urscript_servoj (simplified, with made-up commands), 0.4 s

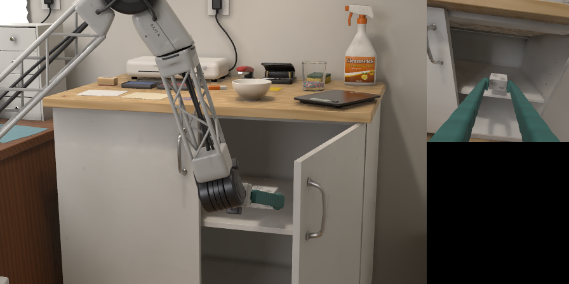R joints -28 42 120 111 63 17, 690 722 108, 0 94 -34, 100 0 0, 74. Torso joints 133. Camera 1128 -1123 717, -29 93 -22, 95 30 -1
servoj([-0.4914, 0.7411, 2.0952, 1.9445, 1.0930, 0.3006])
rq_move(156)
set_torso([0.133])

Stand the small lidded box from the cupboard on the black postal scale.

servoj([-0.3781, 0.6434, 2.1200, 1.7840, 1.1087, 0.3968])
rq_move(160)
